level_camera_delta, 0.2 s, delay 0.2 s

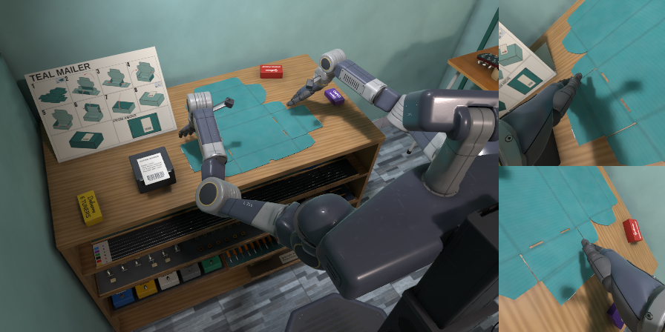R 240 969 1138, 24 95 -20, -72 31 62, 27, tips 56 104 74, 26 141 100, 5 150 106, -17 145 97, -40 122 85. L -142 968 942, 15 95 -27, 44 -31 -84, 28, tips 55 -104 74, 27 -141 100, 4 -154 102, -18 -145 97, -40 -123 85. Base. Camera 1839, 1 75 66, 100 -1 0

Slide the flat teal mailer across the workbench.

R500509499500500500501t500500500i500503496m500503496r500499501l500500500 L501509499500500500499t500500501i500497496m500500500r500501501l500500500 B500500500
